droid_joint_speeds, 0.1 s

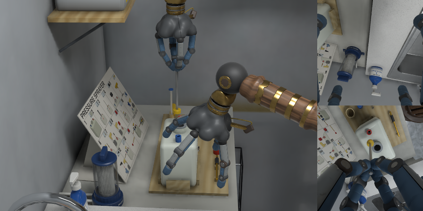R joints -8 89 -98 75 91 -82 -50, 613 265 408, 0 0 -100, -68 74 0, 2, tips 0 -11 179, 12 0 180, 0 11 179, -9 0 180. L joints -49 -51 69 132 44 -82 -10, 403 544 269, 36 5 -93, -91 23 -35, 195, tips 0 110 179, 110 0 179, 0 -110 179, -110 0 179. Torso joints 635. Base. Camera -191 1672 1084, 47 -76 -45, -86 -52 -3

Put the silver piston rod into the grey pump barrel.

[-0.23, -0.06, 0.04, -0.21, 0.03, -0.08, -0.24, 1.00, 0.000, 0.000, 0.000, 0.000, 0.000, 0.000, 0.000, 0.000, 0.000, 0.000, 0.000, 0.000, -0.02, 0.00, 0.03, 0.02, 0.01, -0.03, 0.01, 0.00, 0.000, 0.000, 0.000, 0.000, 0.000, 0.000, 0.000, 0.000, 0.000, 0.000, 0.000, 0.000, -0.013, 0.000, 0.000, 0.00]
